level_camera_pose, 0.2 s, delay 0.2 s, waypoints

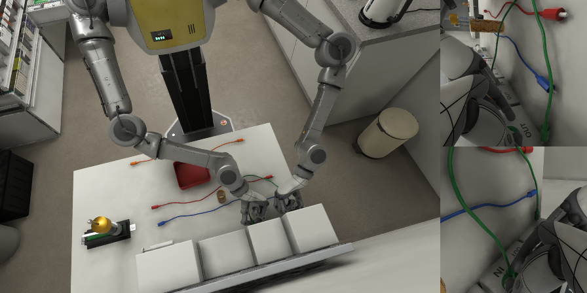R 75 883 128, -2 58 -82, 92 34 22, 4, tips 17 34 122, 19 60 123, 7 49 67, -11 46 60. L 212 888 168, 22 65 -73, 97 -9 21, 9, tips 17 -33 122, 18 -69 123, 7 -47 80, -11 -44 71. Base. Camera 1811, -4 90 44, 100 5 0
R519721282498558418592534522004t500500500i500500500m500500500r500500500 L553722292522565427597491521009t500500500i500500500m500500500r500500500 B500500500

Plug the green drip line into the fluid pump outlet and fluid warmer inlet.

R519720285498558418592534522008t499496500i499505500m500500501r500500501 L552721296522566428597491521008
